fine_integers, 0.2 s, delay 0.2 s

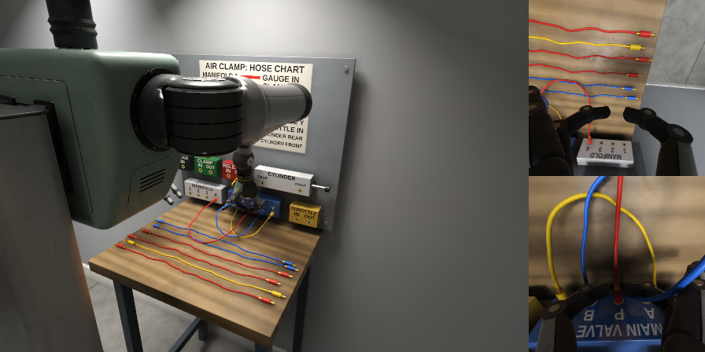R 596 -47 55, 17 -1 -98, -1 100 -1, 16, tips 0 -18 129, 23 100 132, 0 16 130, -23 103 129. L 372 210 162, 8 -1 -100, -1 100 -1, 16, tips 0 17 129, 23 -103 129, 0 -16 130, -23 -102 130. Base. Camera -295 -495 604, 85 37 -37, 41 -91 3
59603,-4704,5518,-202,29679,-157,1636,0,-1775,12860,2303,9961,13183,0,1631,13010,-2303,10261,12912,37232,21045,16223,-97,30567,-82,1585,0,1748,12862,2303,-10280,12904,0,-1608,13037,-2303,-10221,12955,0,0,0

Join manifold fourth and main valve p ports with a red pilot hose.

59061,-4760,6568,-194,29680,-141,1580,0,-1749,12880,2303,10372,12792,0,1595,13011,-2303,10961,12112,37187,21040,16246,-95,30561,-81,1597,0,1736,12866,2303,-10279,12918,0,-1661,13010,-2303,-10269,12953,1,0,-1
